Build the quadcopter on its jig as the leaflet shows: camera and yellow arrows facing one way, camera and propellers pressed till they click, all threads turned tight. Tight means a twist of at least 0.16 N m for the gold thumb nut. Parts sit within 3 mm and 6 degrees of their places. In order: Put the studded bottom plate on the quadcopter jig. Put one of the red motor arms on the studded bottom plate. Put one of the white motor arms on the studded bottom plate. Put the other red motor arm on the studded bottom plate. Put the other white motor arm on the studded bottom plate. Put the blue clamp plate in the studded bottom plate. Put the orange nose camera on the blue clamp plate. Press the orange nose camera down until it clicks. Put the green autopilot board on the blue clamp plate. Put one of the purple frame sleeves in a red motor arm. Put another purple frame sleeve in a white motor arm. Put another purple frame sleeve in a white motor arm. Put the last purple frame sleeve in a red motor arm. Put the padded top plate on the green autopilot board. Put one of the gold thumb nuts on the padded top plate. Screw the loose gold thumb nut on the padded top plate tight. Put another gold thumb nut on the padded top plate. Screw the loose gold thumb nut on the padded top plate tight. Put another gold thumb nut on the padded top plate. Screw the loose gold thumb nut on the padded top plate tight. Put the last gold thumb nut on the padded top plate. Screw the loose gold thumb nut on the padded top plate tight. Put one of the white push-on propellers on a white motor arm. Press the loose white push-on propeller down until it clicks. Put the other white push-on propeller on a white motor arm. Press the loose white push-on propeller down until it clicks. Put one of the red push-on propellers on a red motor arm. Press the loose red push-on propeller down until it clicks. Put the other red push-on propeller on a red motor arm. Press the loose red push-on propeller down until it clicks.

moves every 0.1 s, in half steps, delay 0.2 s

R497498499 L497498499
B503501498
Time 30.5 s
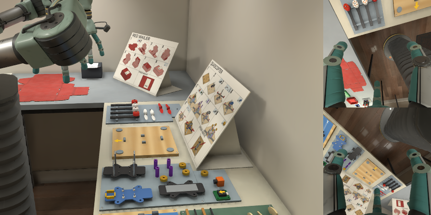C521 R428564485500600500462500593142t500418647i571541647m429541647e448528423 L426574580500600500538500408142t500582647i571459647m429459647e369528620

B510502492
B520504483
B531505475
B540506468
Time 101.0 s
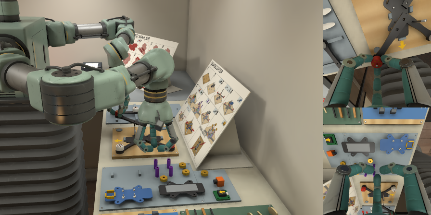C521 R497610452500600501408500539014t500484633i513507632m488507633e456550394 L460621546501600500536500407021t500518646i517490646m484491646e458551615

L498508501
hold
hold
hold
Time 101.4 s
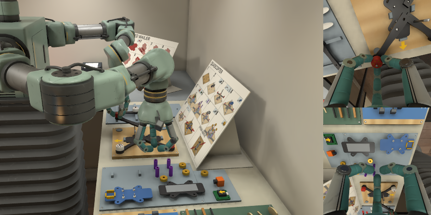C521 R497610452500600501408500539014t500484633i513507632m488507633e456550394 L460623546501600500536500407021t500518646i517490646m484491646e458552615

L498512501
L498526501
L496544502
L496554502
L496550502
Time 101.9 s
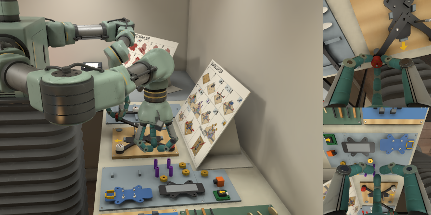C521 R497610452500600501408500539014t500484633i513507632m488507633e456550394 L460624545501600500536500407021t500518646i517490646m484491646e458553615

L496542502
L497524499500498500500
L496512497500494500500t500486493i481511488m519510489
Lt500495498i493504497m507504497
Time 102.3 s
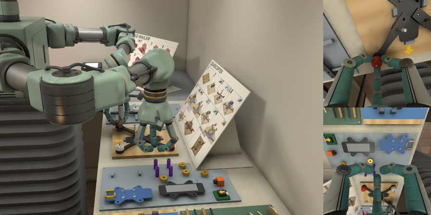C521 R497610452500600501408500539014t500484633i513507632m488507633e456550394 L460632545500600500536500407021t500518646i517490646m484491646e458559614

Lt500501500i501500500m499500500
Lt500502500i502499500m498499500
L496498502t500503500i502498500m498499500
Lt500503500i502498500m498499500
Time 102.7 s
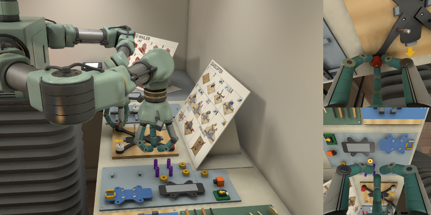C521 R497610452500600501408500539014t500484633i513507632m488507633e456550394 L460634545500600500538500408024t500519646i518490646m483491646e459560614

Li502499500m498499500
Lt500502500m498498500
Lt500502500m498498500
Li501499500
Lt500502500m498499500
hold
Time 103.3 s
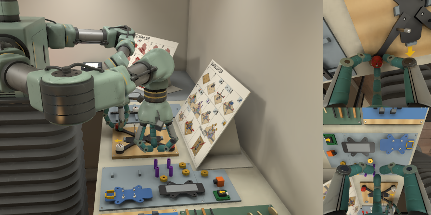C521 R497610452500600501408500539014t500484633i513507632m488507633e456550394 L460634545500600500538500408033t500524646i521488646m479488646e458560614

Li501500500
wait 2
L497478504500504500500
L500460509500512500500
L507444526500538500500
L512442543500568500500
L517450561500596500500
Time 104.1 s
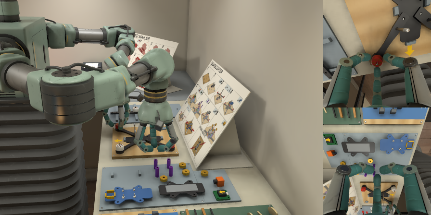C521 R497610452500600501408500539014t500484633i513507632m488507633e456550394 L460632545500600500537500407035t500526646i522487646m478487646e458559614

L520462574500612500500
L523474579500620500500
L524482581500624500500
L524488581500626500500
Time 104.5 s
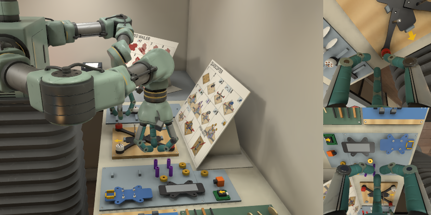C521 R497610452500600501408500539014t500484633i513507632m488507633e456550394 L463624553500600500495500400035t500526646i522487646m478487646e454548621

L524494581502626499500
L524498581502626499500
L524502581502626499500
L524504581500626500500
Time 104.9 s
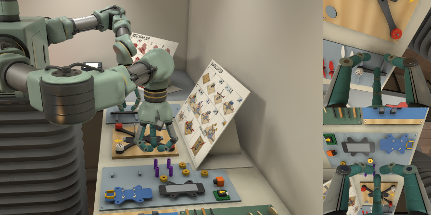C521 R497610452500600501408500539014t500484633i513507632m488507633e456550394 L467622566500600500435500424035t500526646i522487646m478487646e446540629

L523506579500624500500
L522510574500618500500
L520512566502606499500
L515514553502586499500
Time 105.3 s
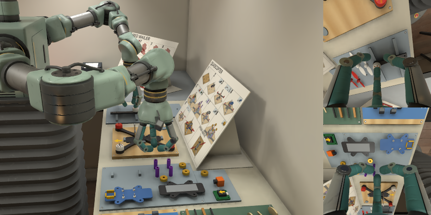C521 R497610452500600501408500539014t500484633i513507632m488507633e456550394 L471623578500600500402500481035t500526646i522487646m478487646e440536635

L510514540502564499500
L504510523
L501504511500518500500
hold
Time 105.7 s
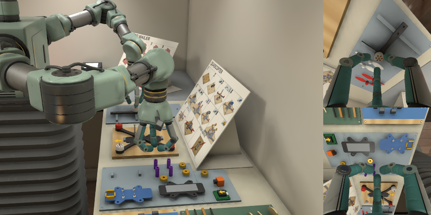C521 R497610452500600500408500539014t500484633i513507632m488507633e456550394 L474626587500600500405500532035t500526646i522487646m478487646e436535638

hold
hold
hold
hold
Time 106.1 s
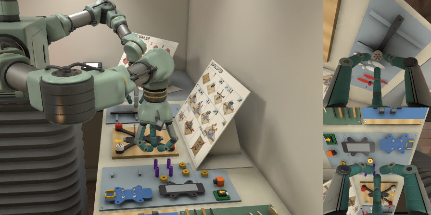C521 R497610452500600500408500539014t500484633i513507632m488507633e456550394 L474626589500600500408500539035t500526646i522487646m478487646e435535638

hold
L497498499
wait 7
L497514499
L496530500
L496542500
L496540502
L498526501
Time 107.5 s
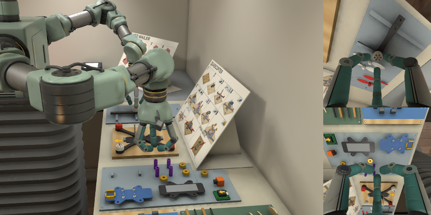C521 R497610452500600500408500539014t500484633i513507632m488507633e456550394 L474628588500600500408500539035t500526646i522487646m478487646e436536638

hold
hold
L497500499t500497500i497502500m503502500
Lt500489500i490506500m509505500
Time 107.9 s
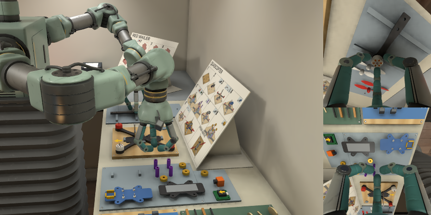C521 R497610452500600500408500539014t500484633i513507632m488507633e456550394 L474634589500600500408500539035t500526646i522487646m478487646e437540638

Li490506500m509505500
Lt500497500i498501499m502501500
Lt500496496i492505494m508505495
Lt500488493i482510488m517510489
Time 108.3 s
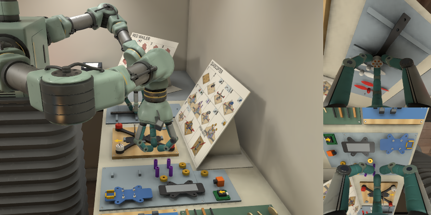C521 R497610452500600500408500539014t500484633i513507632m488507633e456550394 L474634589500600500408500539024t500519647i518490648m482490647e437540638

Lt500481489i475514483m525514483
Li476513485m523512485
Lt500482491
Lt500483491
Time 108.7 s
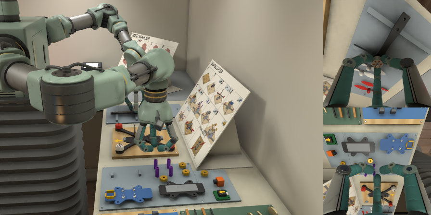C521 R497610452500600500408500539014t500484633i513507632m488507633e456550394 L474634589500600500408500539022t500519645i517491645m483491645e437540638

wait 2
L498484501
L501470497500498500500
L513460482500490500500
L525458463500478500500
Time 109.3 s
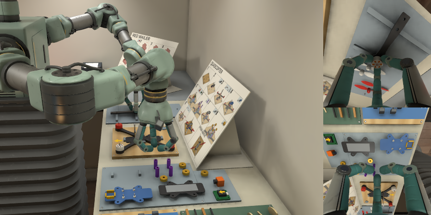C521 R497610452500600500408500539014t500484633i513507632m488507633e456550394 L474633589500600500408500539021t500519645i516491645m483491645e437540638

L547458440500464500500
L565458419500452500500
L579458402501442502500
L585460392500436500500
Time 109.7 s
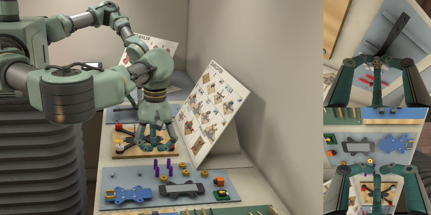C521 R496610452500600500408500539014t500484633i513507632m488507633e456550394 L478627583500600500404500528021t500519645i516491645m483491645e440537635

L587462388498434501500
L585466389497434499500
L579472398497440499500
L570480411499446498500
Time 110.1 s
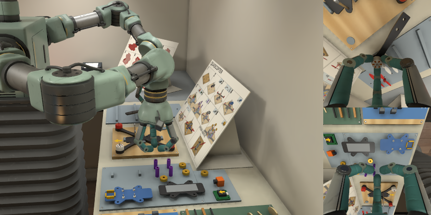C521 R497610452500600500408500539014t500484633i513507632m488507633e456550394 L492621567499600500400499494021t500519645i516491645m483491645e452535621

L550492434500460500500
L533504457500472500500
L515506478
hold
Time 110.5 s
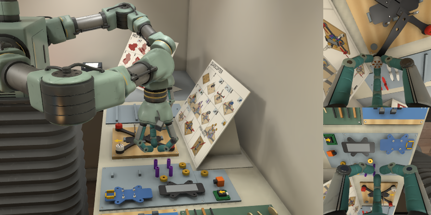C521 R497610452500600501408500539014t500484633i513507632m488507633e456550394 L503619553499600500406499467021t500519645i516491645m483491645e461536607

hold
L498498501499500498500
hold
hold
hold
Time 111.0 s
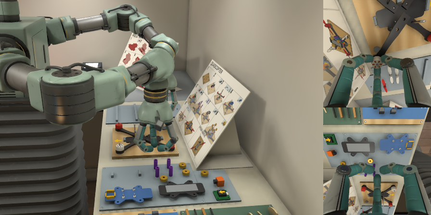C521 R497610452500600501408500539014t500484633i513507632m488507633e456550394 L504620551499600500407499463021t500519645i516491645m483491645e463537603

hold
hold
L496498505
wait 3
Li477513486m523512485
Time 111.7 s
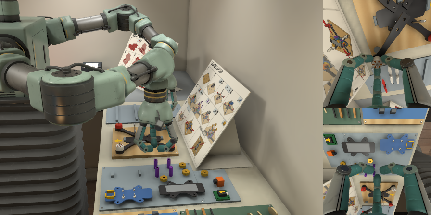C521 R497610452500600501408500539014t500484633i513507632m488507633e456550394 L504620551500600499407499463021t500519645i516491645m483491645e463538604

hold
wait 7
L497500499
L497502499503502501500
L497504499
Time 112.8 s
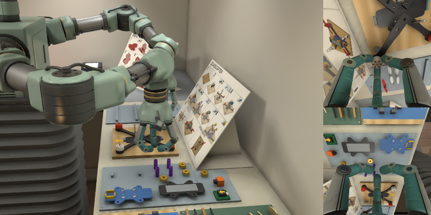C521 R497610452500600501408500539014t500484633i513507632m488507633e456550394 L504620551500600499407499463021t500519645i517491645m484491645e463538604

L496506502
L496508502500500500500
L496510502
L496510502
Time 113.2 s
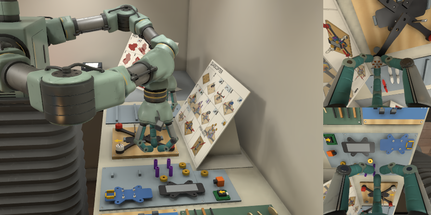C521 R497610452500600501408500539014t500484633i513507632m488507633e456550394 L504621551499600501407500463021t500519645i517491645m484491645e463538603

L498508501
hold
hold
hold
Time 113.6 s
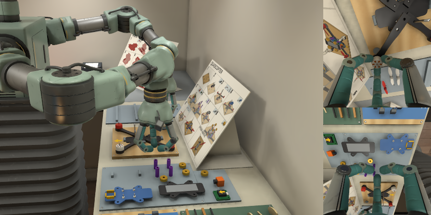C521 R497610452500600501408500539014t500484633i513507632m488507633e456550394 L504623551499600500407499463021t500519645i517491645m484491645e463539603

L496498502
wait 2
L497510504
L498524501
L498542501
L498552501
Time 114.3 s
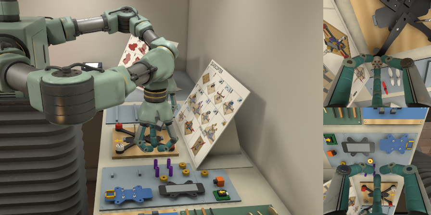C521 R497610452500600501408500539014t500484633i513507632m488507633e456550394 L504624551499600500407500463021t500519645i517491645m484491645e463540603

L496552502
L496542502
L495526503
L495512503499498498500t500486493i481510490m519510489
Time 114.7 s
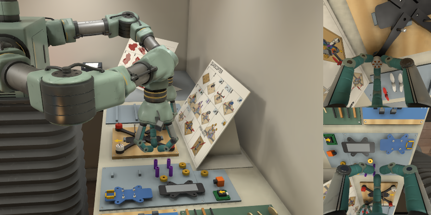C521 R497610452500600501408500539014t500484633i513507632m488507633e456550394 L504632551499600500407499463021t500519645i517491645m484491645e464544602

Lt500494498i493504497m508504497
L496498502500496500500t500501500i501500500m499500500
L496496502500498500500t500502500i501499500m498499500
Lt500502500i502499500
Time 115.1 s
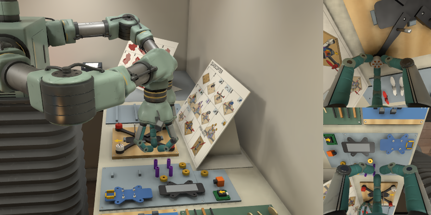C521 R497610452500600501408500539014t500484633i513507632m488507633e456550394 L504634551500600500407500462023t500519645i517491646m483490646e464547602

hold
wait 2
R486512496 L497476504500496500500
R474528489 L495454507500488500500t500498501i497501501m502500501
R454556479 L489430517500462500500m502501501
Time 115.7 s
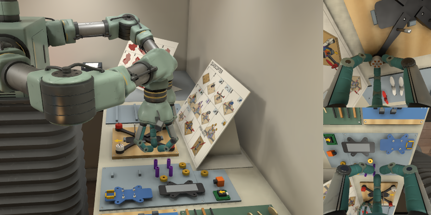C521 R497610452500600501408500539014t500484633i513507632m488507633e456550394 L504634551499600500408500462027t500521645i520490646m481490645e464547602

R440574474 L481422531500432500500t500497501i496501500m502501501
R433588468498502501500 L475424546500402500500t500496501i495502500m503502501
R435588472 L471434555500384500500t500495500i495503500m504502500
R447576479 L470448557500374500500t500495500m504503500
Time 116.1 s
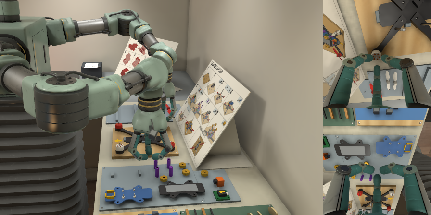C521 R492617449500600501408500539014t500484633i513507632m488507633e452554390 L503626553499600500414500448023t500519646i517490647m483490646e463542605

R463560486500502500500 L469456560500370500500t500494500i495503500m505503500e465480553
R479536491 L468464558500368500500t500495500i495503500m505503500
L468468558500368500500t500495500i495503500m505503500
L468472558500368500500t500495500i495503500m505503500
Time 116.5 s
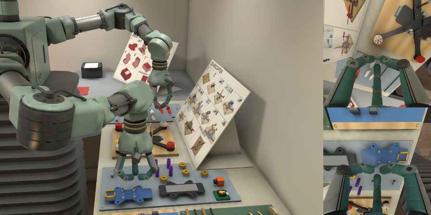C521 R483630445500600500408500540014t500484633i513507632m488507633e446560386 L499617561499600500462500407012t500513647i512493647m487493647e457537614

L468476558500368500500t500495500i495503500m505503500
L469478560502368499500t500495500i496502500m505503500
L468480558500368500500t500495498i494504497m506503497
L468482558500368500500t500494497i493504496m507504496
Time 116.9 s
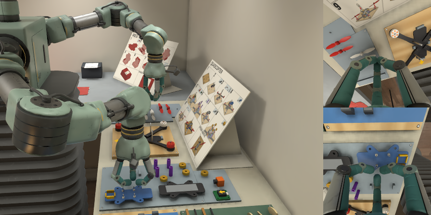C521 R482632445500600500408500540014t500484633i513507632m488507633e445561386 L494613570500600500532500405001t500508647i507496648m492496647e451536623

L468484558500368500500
L468486558500368500500t500494497i493504496
L468488558500368500500
L468490558500368500500
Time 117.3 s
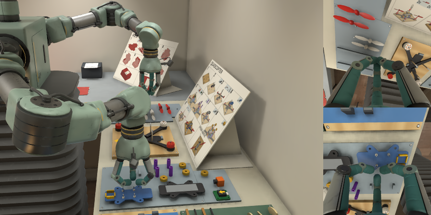C521 R482632445500600500408500540014t500484633i513507632m488507633e445561386 L490610579500600500586500449000t500507647i506496648m493496648e444537631

L468490558500368500500
R498498501 L468492558500368500500
L468494558500368500500t500495497
L468498554500374500500
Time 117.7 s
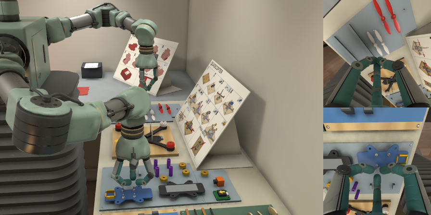C521 R482632445500600500408500540014t500484633i513507632m488507633e445561386 L485609588500600500598500517000t500507647i506496648m493496648e436540639

L472500549500386500500
L476504540500408500500e471512518
L484504529500432500500
L489504517500460500500m506503497
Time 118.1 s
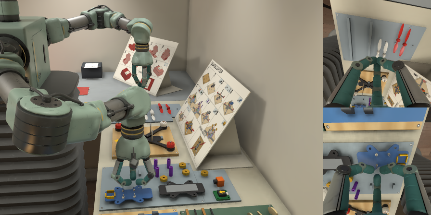C521 R482632445500600500408500540014t500484633i513507632m488507633e445561386 L481608597500600500565500576000t500507647i506496648m493496647e428543645

L495500507500480500500i494503497
Lt500495498
hold
hold
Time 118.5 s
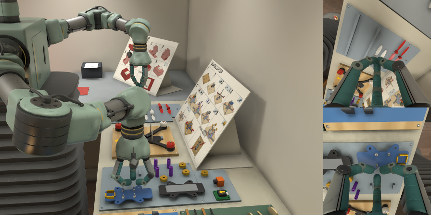C521 R482632445500600500408500540014t500484633i513507632m488507633e445561386 L479609601500600500540500592000t500507647i506496648m493496648e425544647

Lt500496497i494503496
hold
L497498499
L498498496i494503497
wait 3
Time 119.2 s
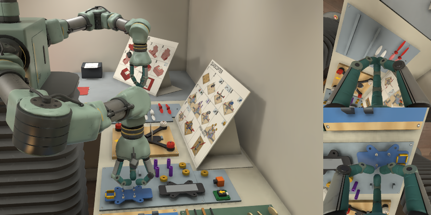C521 R482632445500600500408500540014t500484633i513507632m488507633e445561386 L479609601500600500539500592000t500507647i506496647m493496648e425544646

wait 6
R500512500
R500524500500498500500
R500534500
R500532500
